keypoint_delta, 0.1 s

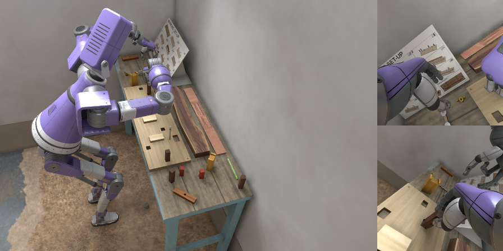R -155 1212 1527, 3 100 0, -37 1 93, 16, tips 15 29 124, 23 61 125, 6 60 125, -10 43 56. L -160 1136 1672, 0 100 0, -95 0 -32, 54, tips 15 -12 124, 24 -81 125, 6 -81 125, -10 -40 66. Base. Camera 2107, 5 72 70, 100 -7 0

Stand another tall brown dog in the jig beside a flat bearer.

R499506500496499515507499487t502523492i498489496m499488495r500500500 Li500500500r500500500 B500500500
